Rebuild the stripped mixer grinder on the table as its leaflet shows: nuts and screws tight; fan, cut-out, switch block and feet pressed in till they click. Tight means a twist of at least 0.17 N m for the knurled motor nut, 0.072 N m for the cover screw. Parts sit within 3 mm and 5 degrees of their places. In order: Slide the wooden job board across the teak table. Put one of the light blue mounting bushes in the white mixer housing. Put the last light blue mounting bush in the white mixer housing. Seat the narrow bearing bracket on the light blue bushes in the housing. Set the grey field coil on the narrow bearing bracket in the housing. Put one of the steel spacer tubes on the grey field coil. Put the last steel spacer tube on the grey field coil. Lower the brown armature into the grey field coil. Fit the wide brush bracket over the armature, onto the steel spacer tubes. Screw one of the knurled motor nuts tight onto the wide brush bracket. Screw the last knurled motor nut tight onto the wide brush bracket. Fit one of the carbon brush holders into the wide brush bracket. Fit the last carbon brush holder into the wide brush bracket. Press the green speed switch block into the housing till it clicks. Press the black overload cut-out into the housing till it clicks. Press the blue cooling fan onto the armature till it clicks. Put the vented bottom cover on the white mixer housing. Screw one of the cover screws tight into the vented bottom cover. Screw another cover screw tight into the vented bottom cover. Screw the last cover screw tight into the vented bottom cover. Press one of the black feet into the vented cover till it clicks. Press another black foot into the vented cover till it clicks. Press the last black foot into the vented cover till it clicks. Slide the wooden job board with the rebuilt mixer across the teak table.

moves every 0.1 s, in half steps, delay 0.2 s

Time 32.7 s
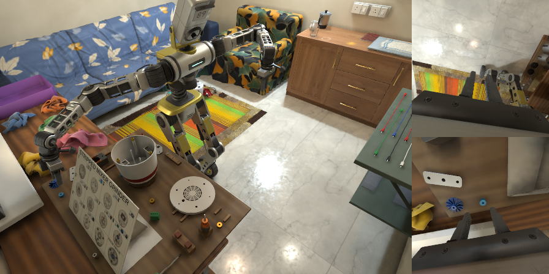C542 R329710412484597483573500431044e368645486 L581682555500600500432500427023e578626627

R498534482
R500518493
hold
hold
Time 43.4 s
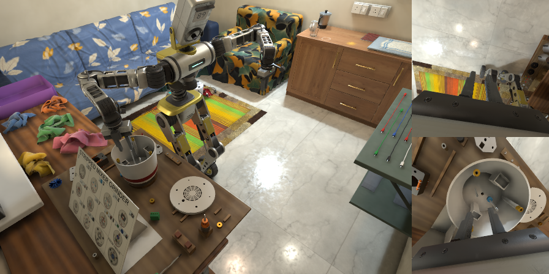C542 R409679434511599498599489506034e364629496 L581682555500600500432500427023e578626627

R451488521522562500500e498494518
R445494523523562501500e498494521
R439500525523560501503
R427516531517550500500
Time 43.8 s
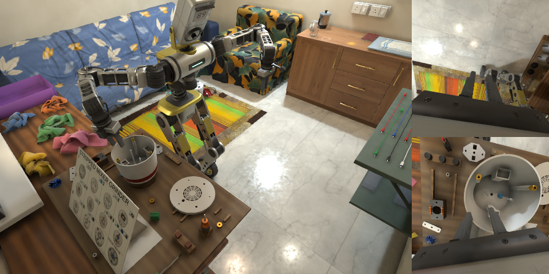C542 R399676438513599509591492459037e364626499 L581682555500600500432500427023e578626627

R423536533511538498500
R447564522509540492500e497520531
R481586504507550485500e497538517
R511592488506558484500e497544507
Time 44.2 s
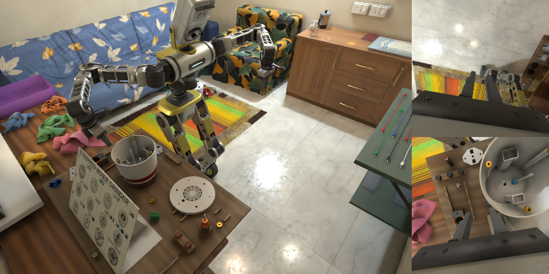C542 R385679444519597516569499428040e363625507 L581682555500600500432500427023e578625627

R528586481506562484503e500544500
R539582476506562481500
R542578473506560481500
R536568475506552484500e502520492
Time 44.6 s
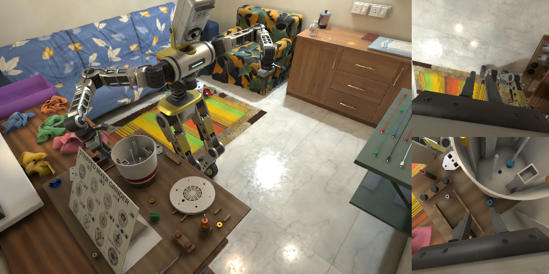C542 R385698443536593510534497406042e363633509 L581682555500600500432500427023e578626627

R528558481504542488500e500496490
R516544489502528492500e500486486
R507534495501514497500e500498490
R501518497
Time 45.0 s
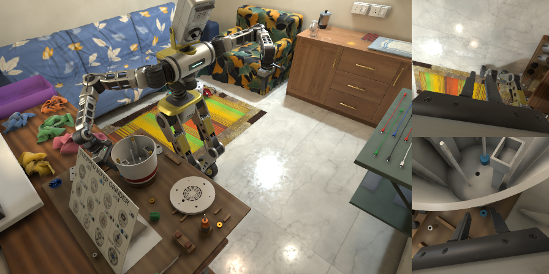C542 R393713438549587497495500400043e363638506 L581681555500600500432500427023e578626627

hold
hold
hold
R501514502
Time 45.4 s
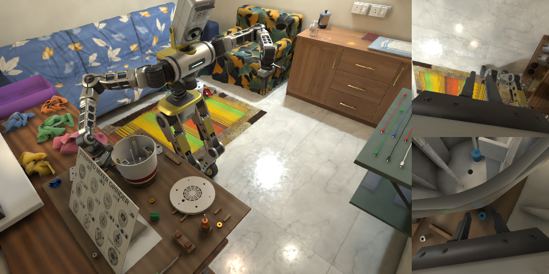C542 R393717437550587495489500401043e363638505 L581682555500600500432500427023e578625627

R501526502
R500530500
R499528498
R500520500
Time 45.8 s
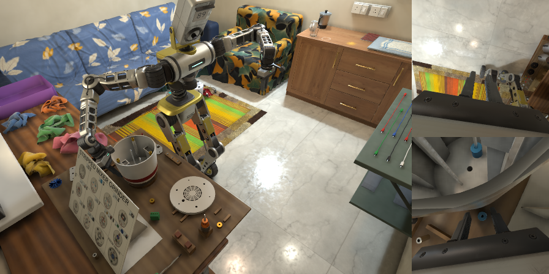C542 R394721437550587495489500401043e363639504 L581682555500600500432500427023e578625627

R498514501
hold
R500502500
hold
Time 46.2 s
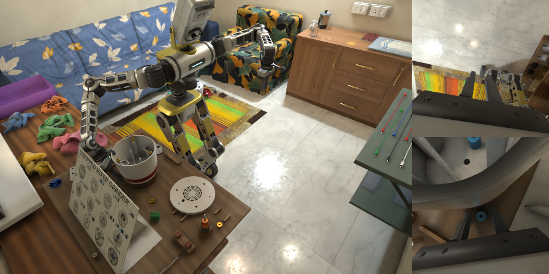C542 R393725437550587495489500401043e364641503 L581682555500600500432500427023e578625627

hold
R500500500499500498460
R500502500499500498460
R500502500500500500474
hold
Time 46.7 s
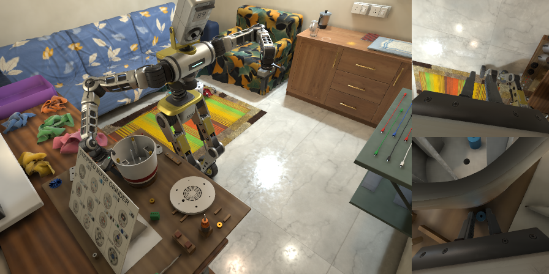C542 R393725437550586494489500401021e364641503 L581682555500600500432500427023e578625627

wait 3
R500490500
R498478504500498500500
R494466523500482500500
R488462550500464500500
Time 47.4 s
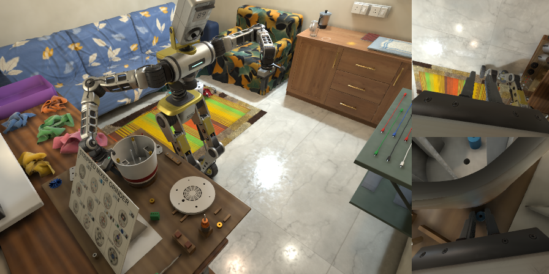C542 R393724437550587494489500401021e364640504 L581682555500600500432500427023e578625627

R483454570500446500500e496454519
R477446584502436499500e500426507
R476442589502430499500e505408504
R480442587502430499500e511408502
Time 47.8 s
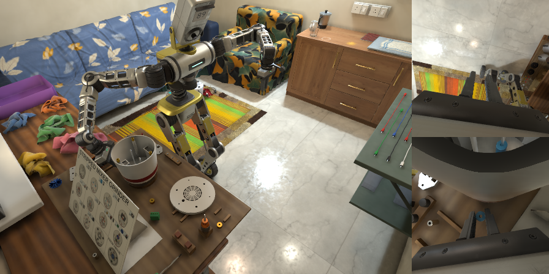C542 R391716447549587506513499401021e363634507 L581682555500600500432500427023e578625627

R488442578502430499500e513422505
R499444569502430499500e517428500
R517446554500430500500e518438498
R538448537502432499500
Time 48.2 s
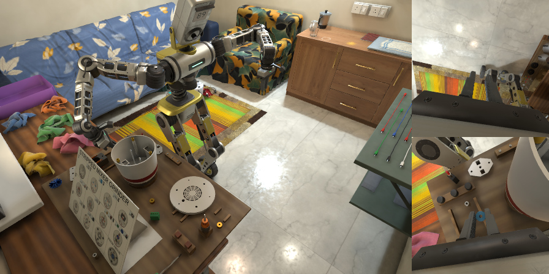C542 R387704465540587530560500420021e365616508 L581682555500600500432500427023e578625627

R562452516502434499500
R580456501502436499500
R591460488500440500500e505502441
R596462480500444500500e506520423
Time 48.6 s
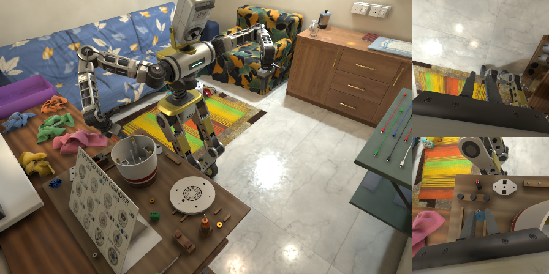C542 R394692473520587546592500460021e368605506 L581682555500600500432500427023e578625627

R596464478502446499500
R595464476502444499500
R593464473501442497500
R582466468501438497500
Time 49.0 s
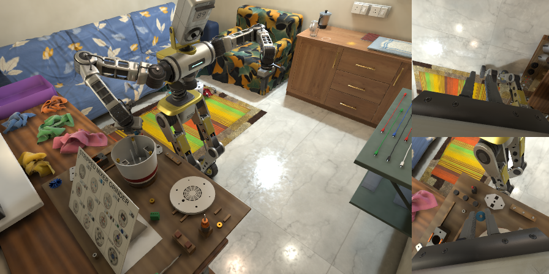C542 R414684470498586550600501503021e370607490 L581682555500600500432500427023e578626627

R553472461500436500500
R522480454500434500500
R481488448500432500500
R448496441500432500500
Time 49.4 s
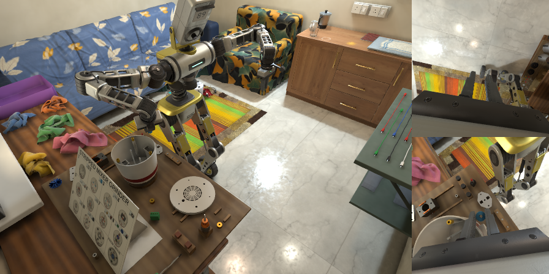C542 R431677463476587544588500547021e378618467 L581682555500600500432500427023e578625627

R424502438500432500500e489458527
R411508437500432500500e487426545
R421514445500442500500e496420544
R442522458500456500500e502444530
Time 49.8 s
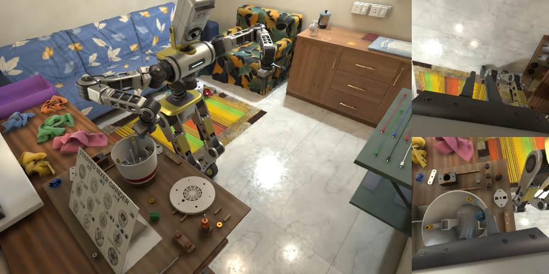C542 R422676451458587528555499584021e379618465 L581682555500600500432500427023e578625627

R470528477498476501500e501478512
R488530494
R499520498
hold
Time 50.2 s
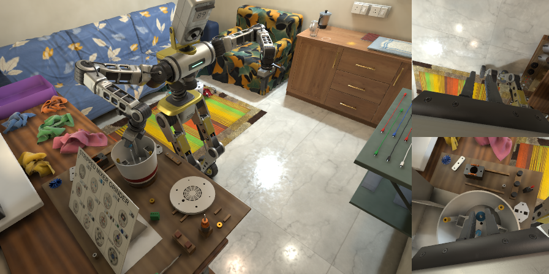C542 R409680442451586513525499597021e379607471 L581682555500600500432500427023e578626627

R500500500
hold
hold
R501504502
R501508502502500499500
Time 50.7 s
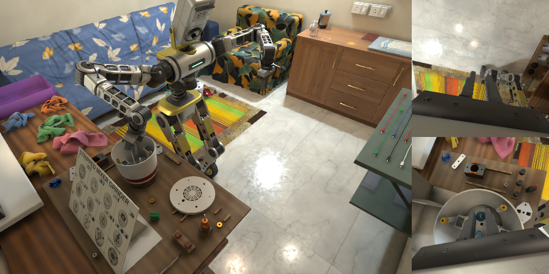C542 R409682442451586512525500597021e379607470 L581682555500600500432500427023e578626627

R501512502
R500512500
R500510500
R500508500
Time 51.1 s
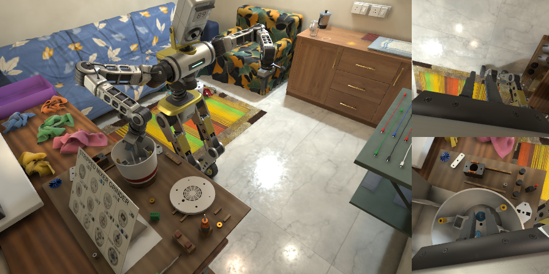C542 R409684442451586513525499597021e379608470 L581682555500600500432500427023e578626627

R500506500
hold
hold
hold
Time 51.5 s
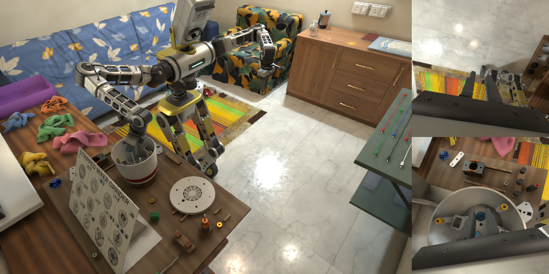C542 R409686442451586513525499597021e380608469 L581682555500600500432500427023e578626627

R500512500
R500526500
R500536500
R500540500
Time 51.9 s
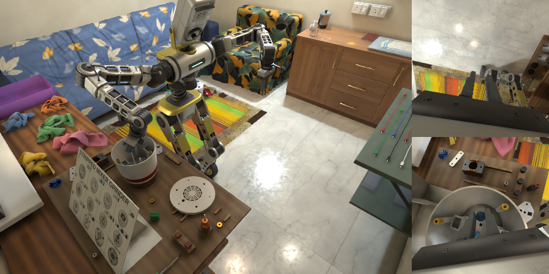C542 R409688442451586513525499597021e380609469 L581682555500600500432500427023e578626627

R500540500497500499500
R500538500
R500532500
R500526500
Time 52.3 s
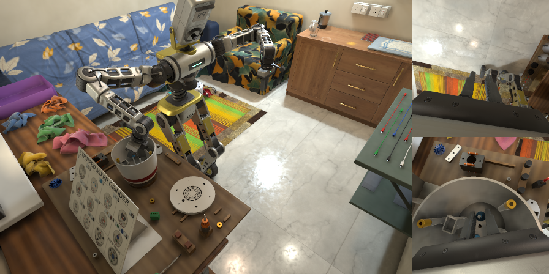C542 R409696442451587512525500597021e381611465 L581682555500600500432500427023e578626627

R500518500
R500512500
R500512500
R498510501503498501510
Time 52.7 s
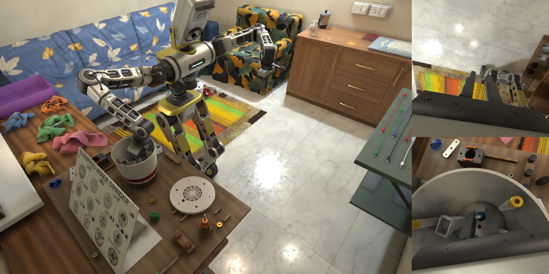C542 R409700442452587511525501597021e382613464 L581682555500600499432500427023e578625627

R498510501504498502508
R496506501
hold
hold
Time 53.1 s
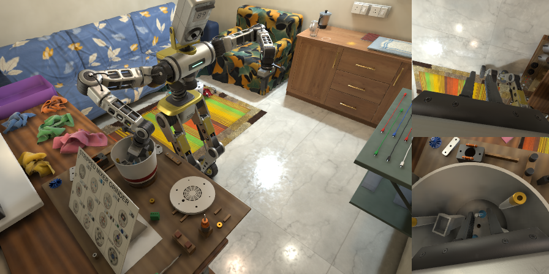C542 R409701442452587512524500597029e382614463 L581682555500600500432500427023e578626627

hold
R498474501
R498448501
R500432500
R505430497
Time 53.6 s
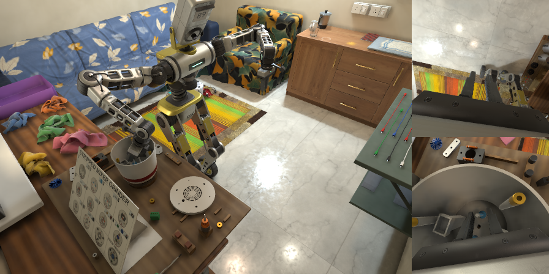C542 R409699442451587512524500597029e382613464 L581682555500600500432500427023e578626627

R524430481
R546430464
R563442447e529538446
R571456441498500501500e538560432
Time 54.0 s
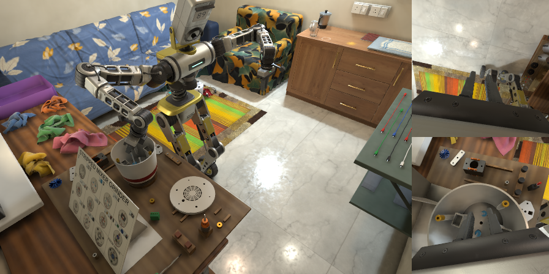C542 R411684440452587512524500597029e380609467 L581682555500600500432500427023e578626627

R559476455e538558442
R537490470e528538464
R524498479e520518476
R522498480500502500500e522500480
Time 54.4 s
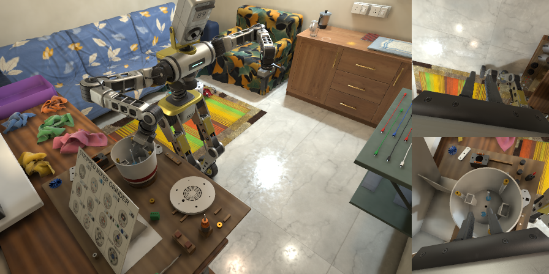C542 R424674430451587512524500597029e387619456 L581682555500600500432500427023e578625627

R525498480
R525496480
R532496476
R553500457e582414478
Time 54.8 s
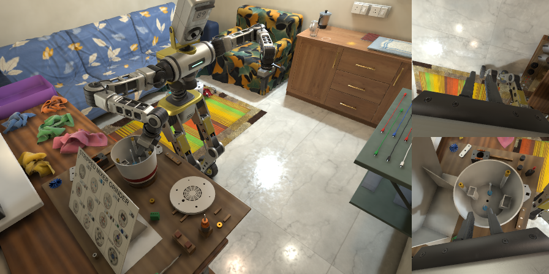C542 R429674425451586512525500597029e392620451 L581682555500600500432500427023e578625627

R574506442e611424467
R586514434e622456465
R583520433
R570522442
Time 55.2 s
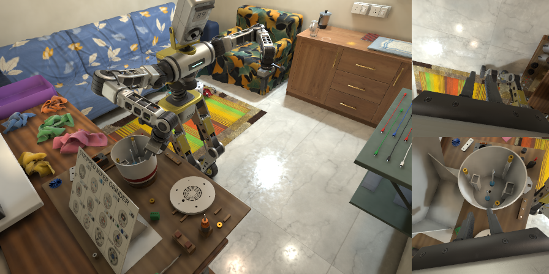C542 R440674417451586512525500597029e408605446 L581682555500600500432500427023e578626627

R556520454
R541516467
R526510477499498498500
R512504489
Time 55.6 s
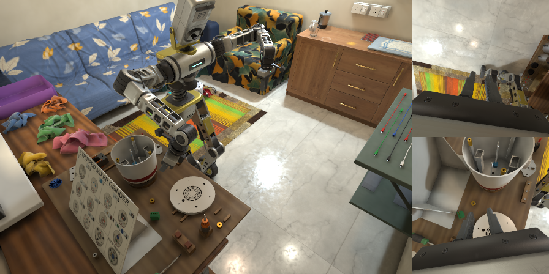C542 R456678405451586513525500597029e431604440 L581682555500600500432500427023e578626627

R502502496
hold
hold
hold
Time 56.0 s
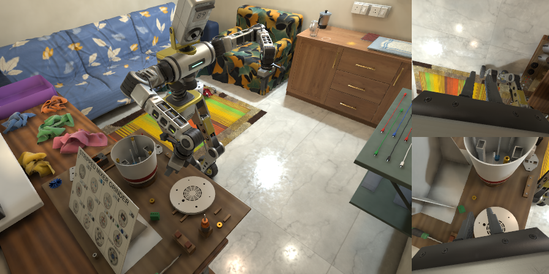C542 R459679402451587512524500597029e435606440 L581682555500600500432500427023e578626627

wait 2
R497496499500502500500
R495494496499502498500
R491490494499502498500
R487486492496504498500
R483482490496506498500
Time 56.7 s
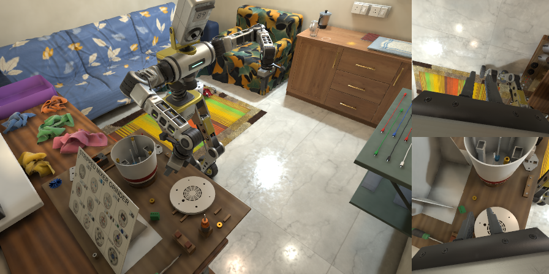C542 R459679401452587512525501597029e435605440 L581682555500600500432500427023e578626627

R480478489495506496500
R477476487495506496500e480482509
R472474488494508495500e478480510
R469470487492510496500e474482511
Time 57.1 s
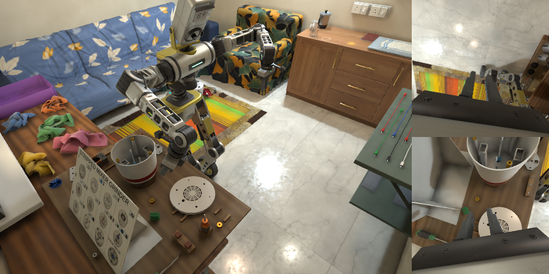C542 R455675399454588511528503596029e431604441 L581682555500600500432500427023e578626627

R467470487492510496500e467486513
R464468486493510493500e466486514
R459470489493512490500e461486517
R457470491493512490500e459486518
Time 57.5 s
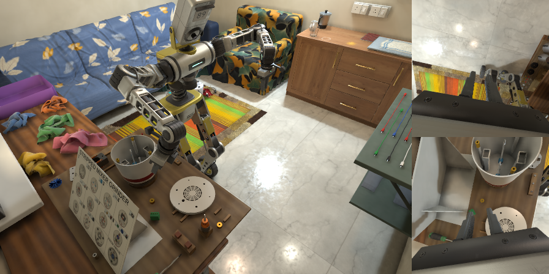C542 R449669397458590509535506593029e425600443 L581682555500600500432500427023e578625627

R456472492493512490500e456490518
R454474493493514490500e455494519
R452478497494514487500e453498520
R453480498495514486500e453500523
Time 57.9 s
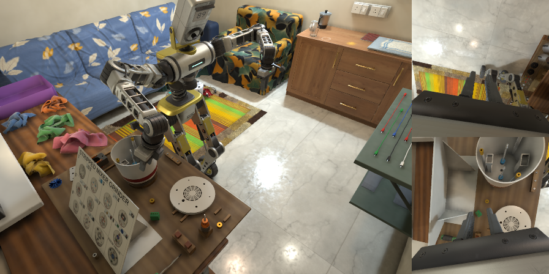C542 R440662394466594508544508590029e416597447 L581682555500600500432500427023e578625627

R454486500495514486500e451504521
R457492501497514485500e451510521
R459496504498512482500e451514521
R463502506498512482500e453518523
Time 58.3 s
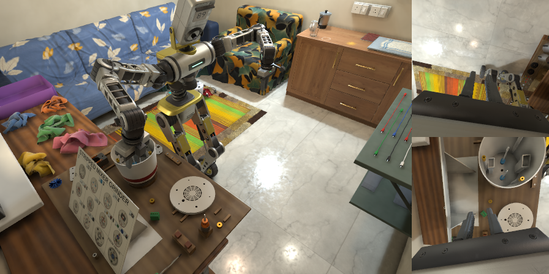C542 R430658394477597507554507584029e406598451 L581682555500600500432500427023e578625627

R467508508499510481500
R472516509500510483500
R477524509500508483500
R482530510503508483500e466536511
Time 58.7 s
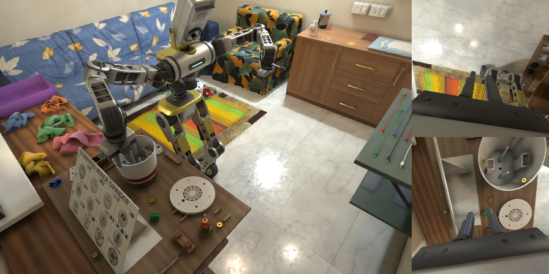C542 R422659395491599507561500579029e395602456 L581682555500600500432500427023e578626627

R489536512504506485500e468542510
R495542513504504485500e473544506
R502548513505502487500e479544505
R512548514506500488500e484546501
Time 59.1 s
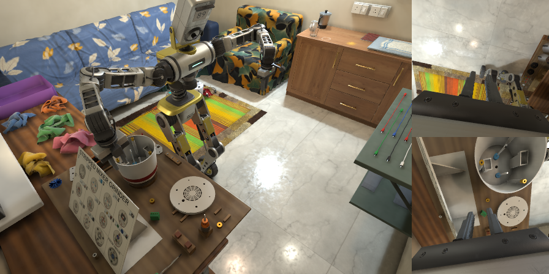C542 R418665397504600509565491575029e387609459 L581682555500600500432500427023e578625627

R521548512506498488500e489544498
R530546511506496488500e495544493
R537544511506494488500e500542490
R544538511505492489500e504540488
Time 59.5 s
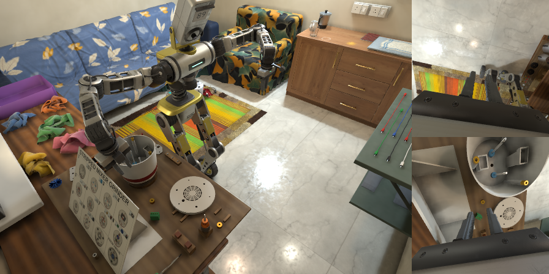C542 R420675400514598513564481575029e384619459 L581682555500600500432500427023e578625627

R550534509503490491500e508532487
R554528509503490493500e514530481
R556524508501488494500e515526480
R558518506499486496500e520522479
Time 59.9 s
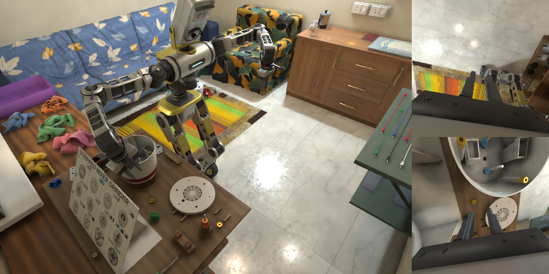C542 R429683402521596517558474577029e385627457 L581682555500600500432500427023e578625627

R557514505499486496500
R554512504499486498500
R551508504497486499500e524510481
R549504505496486501500e522508483
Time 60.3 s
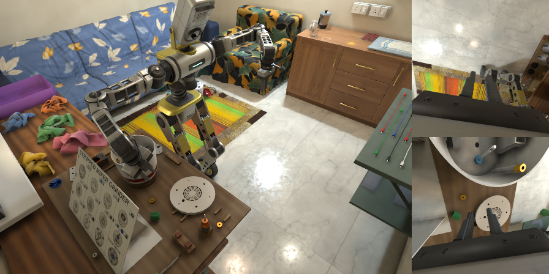C542 R441688404522595520549471582029e389632453 L581682555500600500432500427023e578626627

R544502504493486505500
R538500503493486505500
R534496501493488505500
R530494498493488507500
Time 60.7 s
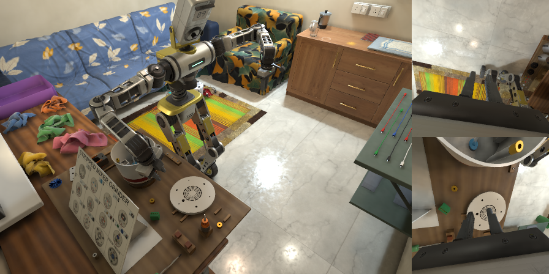C542 R452689405519596519540475588029e394635449 L581682555500600500432500427023e578625627

R527492496491488508500
R522490497490490507500
R517488496492492506500
R514486495492492506500
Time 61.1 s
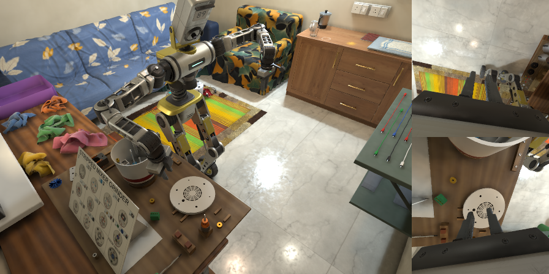C542 R458688404512598515533481593029e399637445 L581682555500600500432500427023e578625627

R513488494492492506500
R510488493492494506500
R507486493492496506500e505480494
R504486492492496506500e504462495 Le500508500
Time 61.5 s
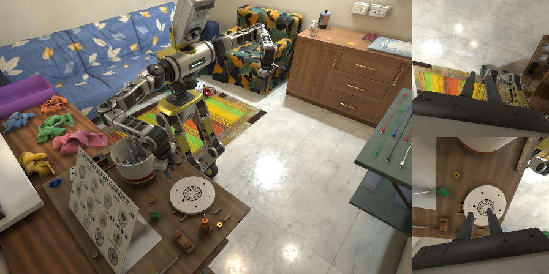C542 R462685403507599510528489595029e402638444 L581682555500600500432500427023e578625627

R503488493492496506500
R499490496493498505500
R499492496495498503500
R499492496497498502500
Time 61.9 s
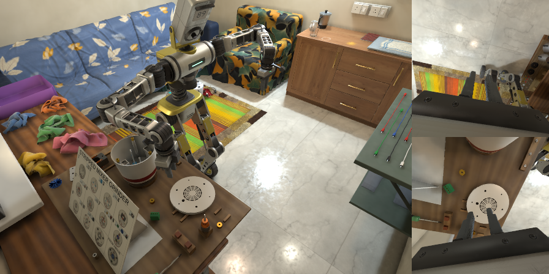C542 R463682402503600503525496597029e403633443 L581682555500600500432500427023e578626627

R501494497497498502500
R501496497
hold
R500498500
